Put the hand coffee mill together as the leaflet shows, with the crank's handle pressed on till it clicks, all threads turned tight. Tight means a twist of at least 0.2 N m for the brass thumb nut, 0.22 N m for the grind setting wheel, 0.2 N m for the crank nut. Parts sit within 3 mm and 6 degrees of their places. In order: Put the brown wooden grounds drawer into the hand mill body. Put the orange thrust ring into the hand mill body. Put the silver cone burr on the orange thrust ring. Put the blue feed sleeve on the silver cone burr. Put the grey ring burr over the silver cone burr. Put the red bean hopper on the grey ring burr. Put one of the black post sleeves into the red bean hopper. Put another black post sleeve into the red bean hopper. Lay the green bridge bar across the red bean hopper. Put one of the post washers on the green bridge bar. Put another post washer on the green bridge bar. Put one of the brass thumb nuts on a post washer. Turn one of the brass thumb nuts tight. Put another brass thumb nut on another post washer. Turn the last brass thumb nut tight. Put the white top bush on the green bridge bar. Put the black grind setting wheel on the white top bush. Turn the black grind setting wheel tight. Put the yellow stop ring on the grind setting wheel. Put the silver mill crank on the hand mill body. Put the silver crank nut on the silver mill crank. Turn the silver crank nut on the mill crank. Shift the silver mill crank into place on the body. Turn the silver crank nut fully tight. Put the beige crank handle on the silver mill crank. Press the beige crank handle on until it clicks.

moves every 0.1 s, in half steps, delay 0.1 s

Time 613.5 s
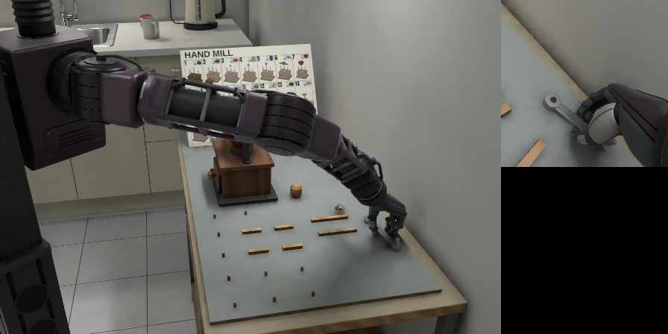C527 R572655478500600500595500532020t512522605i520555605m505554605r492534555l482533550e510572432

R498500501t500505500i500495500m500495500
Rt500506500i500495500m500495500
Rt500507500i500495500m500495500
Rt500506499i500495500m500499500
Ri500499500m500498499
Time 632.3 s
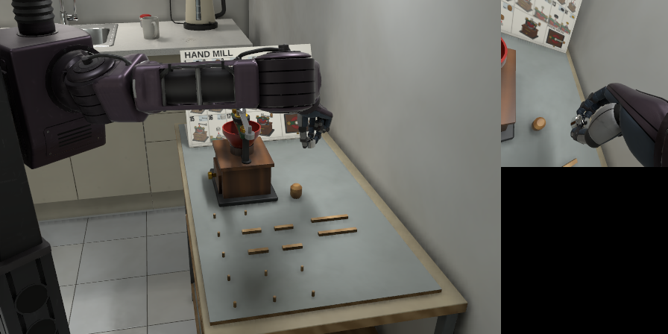C527 R531614513500600500555500584020t513522604i520554605m505556605r492536547l482535543e510553429

R434456538500426500500
R433456540500426500500e503480525
R434456538500428500500
R433456540498426501500
R433456540500426503500
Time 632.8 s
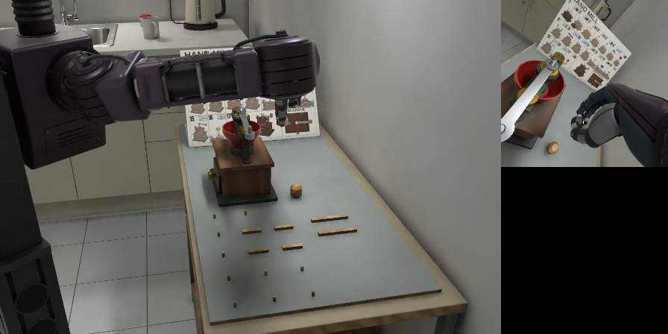C527 R515604522501600500497500600020t513522604i520554605m505556605r492536547l482535543e510548433

R431458538501426502500
R433458537501426502500
R433456537500426500500e504492565
R435462536500430500500e501492572
R441472534500436500500e498492567
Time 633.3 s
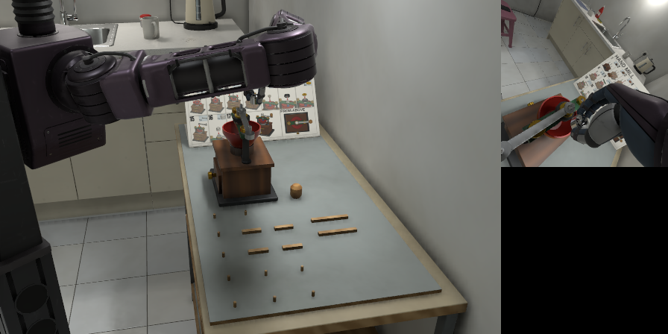C527 R500594530500600500441500581020t513522604i520554605m505556605r492536547l482535543e511548446

R454492525500452500500
R475510513500474500500
R490520502
hold
R497504500500500500500
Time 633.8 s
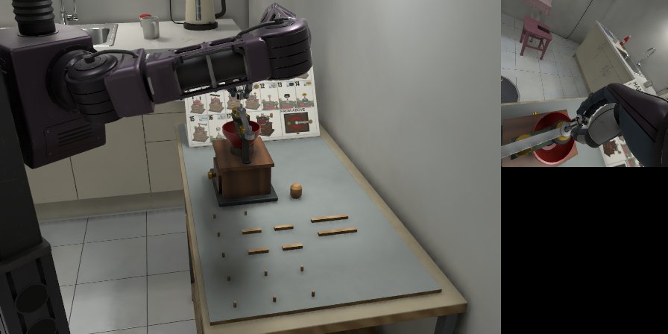C527 R492594534500600500421500561020t513522604i520554605m505556605r492536547l482535543e511548457

hold
hold
R499496496494500499500
R500494493489500498500
hold
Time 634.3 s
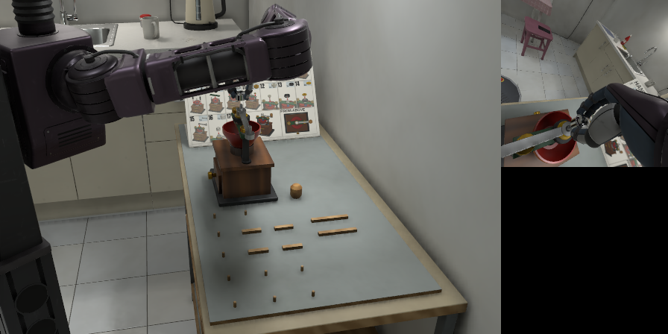C527 R493594534500600498421501561020t513522604i520554605m505556605r492536547l482535543e511548457

R498498497494500499500
hold
R497498500
hold
R498500501501500502500
R497504500502500503500
